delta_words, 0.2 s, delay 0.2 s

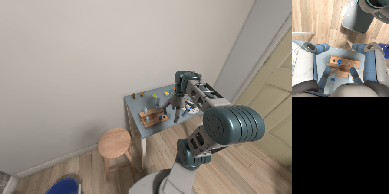R 192 480 450, 1 100 0, -99 1 15, 96, tips 0 -56 158, 58 0 158, 0 58 158, -58 0 158. Base. Camera 671, 0 60 80, 100 0 0

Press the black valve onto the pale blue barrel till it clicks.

R left 41 down 38 away 21 cw 6 close 12t500506499i491500499m500491499r509500499 B500500500
